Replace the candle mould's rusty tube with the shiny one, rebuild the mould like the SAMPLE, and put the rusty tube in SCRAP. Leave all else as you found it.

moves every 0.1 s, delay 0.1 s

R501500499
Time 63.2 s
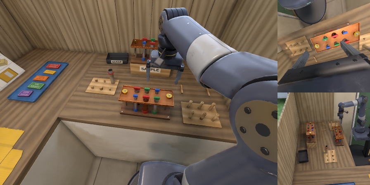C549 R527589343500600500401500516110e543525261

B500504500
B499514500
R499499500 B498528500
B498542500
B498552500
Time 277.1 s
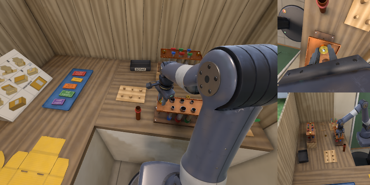C548 R531638356500600501456499590028e539531287

R500499499500557500500
R500499499500558500500
R500499499500558500500
R500499499500554500500
R500499499500547500500
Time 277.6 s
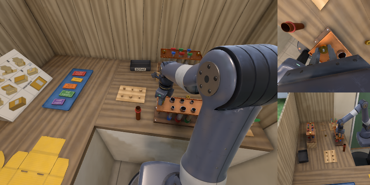C548 R531638356500600500566500576028e538531287

R500499499500531500500
R500499499500515500500
hold
hold
R500499499500500500515
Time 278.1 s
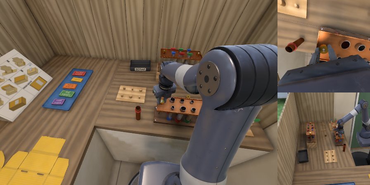C548 R531638356500600500593500536028e538531287

R500499499500500500508
hold
hold
R501500500500497500500
R501500500500483500500
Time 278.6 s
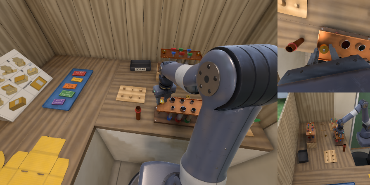C548 R531638356500600500593500536036e539531287

R501499499500466500500
R501499499500455500500
R500500499500448500500
R500500500500446500500
R501499499500445501500
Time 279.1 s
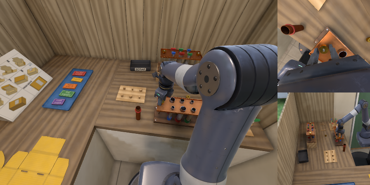C548 R531638356500600500554500584036e538531287

R501499499500445501500
R501500499500446500500
R500500500500445500500
R500499499500445500500
R501499499500446500500
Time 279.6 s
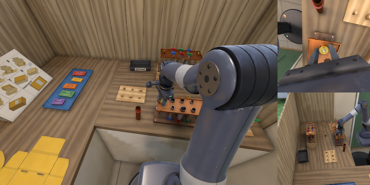C548 R531638356500600500456500590036e539531287

R501500499500447500500
R501500500500453500500
R500499500500462500500
R500499499500479500500
hold
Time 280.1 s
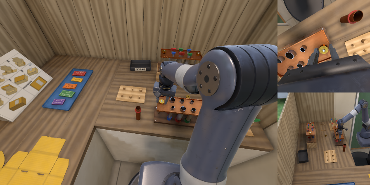C548 R531638356500600500404500528036e539531287

R501500499500499500500
hold
hold
R501499500500500500484
hold
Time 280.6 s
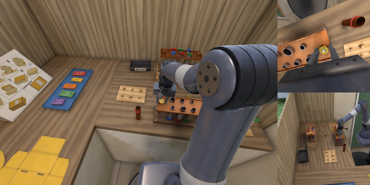C548 R531638356500600500401500515036e539531287

hold
hold
R500500499500504500500
R500500499500520500500
R500500499500538500500
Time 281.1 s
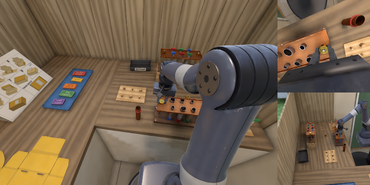C548 R531638356500600500402500517028e539531287

R500500499500551500500
R500500499500556500500
R500500499500559500500
R500500499500559500500
R500500499500560500500
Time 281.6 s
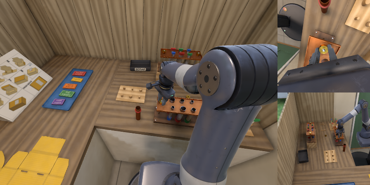C548 R531638356500600500463500593028e539531287

R500500499500559500500
R500500499500559500500
R500500499500558500500
R500500499500553500500
R500500500500542500500
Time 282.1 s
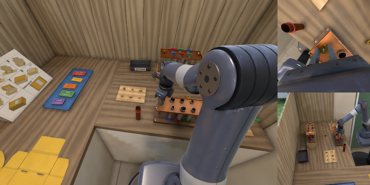C548 R531638356500600500558500581028e539531287

R500499500500525500500
hold
hold
R500499500500500500500
hold
R500499500500500500515
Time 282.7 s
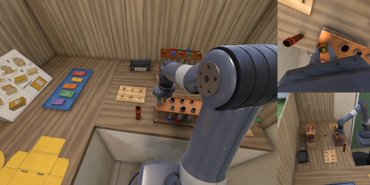C548 R531638356500600500586500551028e539531287

R500499500500500500511
hold
R501500499
R501498499
R501488499
R502476500500499500500
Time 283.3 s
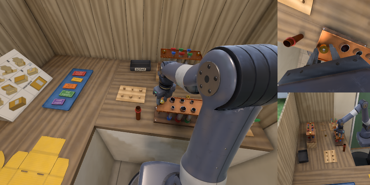C548 R531637356500600500586500551039e539531287

R508473504500495500500
R517477509500490500500
R530485517500479500500
R541492525500469500500
R546497528500460500500
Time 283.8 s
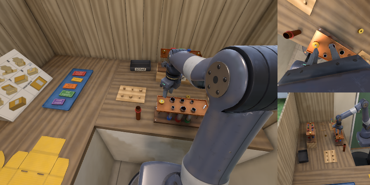C548 R541626362500600500572500570039e541530285

R548499529500453500500
R547500528500451499500
R548500528500450499500
R547500528500451500500
R547501528501451500500
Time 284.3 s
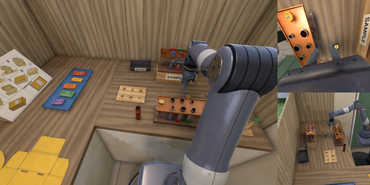C548 R566626378500600500492500600039e550537299

R545504527501452500500
R543510526500453500500
R534523520500459499500
R523536513501463499500
R511546506501464500500
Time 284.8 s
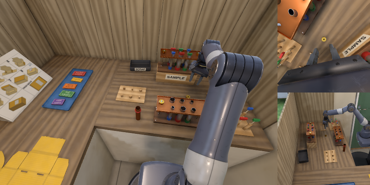C548 R587633391500600499421500561039e561550313

R503550501501465500500
R500548499501468500500
R499541498500473500500
R500530499500482500500
R500519500501491499500
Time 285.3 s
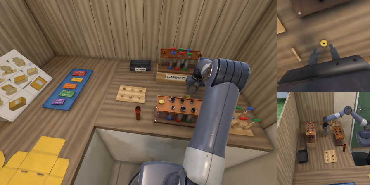C548 R589658392499600499400499508039e565559321

R500509499
hold
hold
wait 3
R499499499
hold
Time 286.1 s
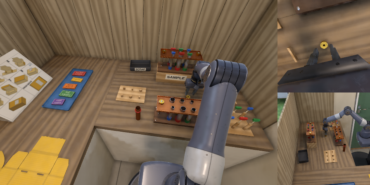C548 R589662392500600500400500504039e566561322

hold
hold
R500506498
R500513498
R500516498
R500513499
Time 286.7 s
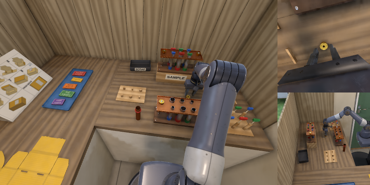C548 R588665392500600500400500504039e566562323

R500511499
R500509499
R500505499
R500501499
hold
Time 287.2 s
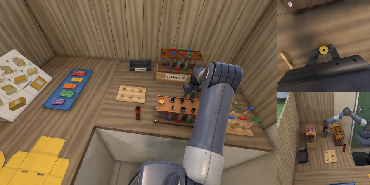C548 R588670392500600500400500504039e566565325

hold
R500499500500500500481
hold
hold
hold
hold
